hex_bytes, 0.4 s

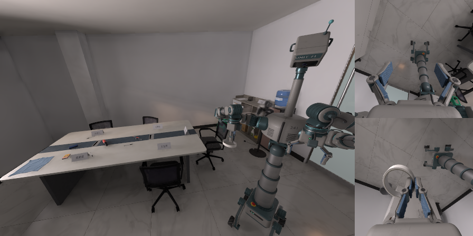R 349 453 705, 1 100 0, 76 -1 65, 6. L 562 398 443, 1 100 0, -65 1 76, 96. Base. Camera 1026, -2 36 93, 100 6 0

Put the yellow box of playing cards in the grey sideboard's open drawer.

814802802800800800FEE7FE8147FD8077FE800000AB4771721
